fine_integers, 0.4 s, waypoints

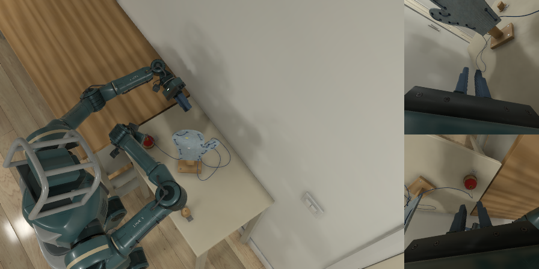R 352 186 184, 34 27 -90, -64 77 -1, 24. L 593 236 138, 20 -94 -29, -36 21 -91, 15. Base. Camera 205 -553 1754, 22 36 -91, 89 -45 3
35154,18557,18387,-9298,25470,1966,2391,59266,23648,13821,6403,-23897,18259,1517,0,0,0

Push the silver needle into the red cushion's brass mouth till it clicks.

done
